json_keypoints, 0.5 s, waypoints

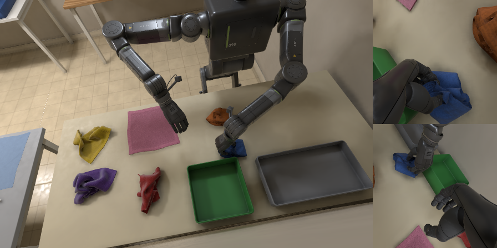R 347 -349 162, 0 0 -100, 86 51 0, 41, tips 15 19 125, 21 75 126, 4 75 125, -13 76 121, -28 77 109. L 453 -130 46, 7 48 -87, 11 87 49, 20, tips 15 -30 124, 21 -65 125, 4 -65 125, -13 -65 122, -28 -65 110. Base. Camera 787 -311 910, -50 -1 -87, 15 98 -10
{"right": {"points": [346.7, -348.8, 282.5, 320.4, -364.4, 162.5, 372.9, -333.2, 162.5], "thumb": [14.8, 19.0, 124.6], "index": [20.9, 75.0, 125.5], "middle": [4.1, 75.2, 125.3], "ring": [-12.8, 75.9, 121.5], "little": [-27.7, 77.2, 109.2]}, "left": {"points": [445.2, -187.7, 150.5, 455.3, -112.9, 55.1, 450.8, -147.2, 36.0], "thumb": [15.2, -30.1, 124.1], "index": [20.8, -64.7, 125.3], "middle": [4.0, -64.7, 124.9], "ring": [-13.0, -64.9, 122.4], "little": [-28.0, -65.0, 109.7]}, "base": [0.0, 0.0, 0.000]}

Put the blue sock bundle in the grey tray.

{"right": {"points": [346.7, -348.9, 282.5, 320.3, -364.5, 162.5, 373.1, -333.1, 162.5], "thumb": [14.9, 18.8, 124.6], "index": [20.9, 75.2, 125.5], "ring": [-12.7, 75.6, 121.4], "little": [-27.6, 77.4, 109.1]}, "left": {"points": [445.4, -187.1, 151.4, 454.6, -114.9, 54.2, 450.3, -147.6, 36.7], "thumb": [15.6, -34.8, 123.0], "index": [21.0, -64.0, 124.6], "middle": [4.0, -65.3, 124.5], "ring": [-12.3, -62.0, 122.0], "little": [-27.3, -64.3, 108.8]}, "base": [-0.2, 0.0, 0.000]}
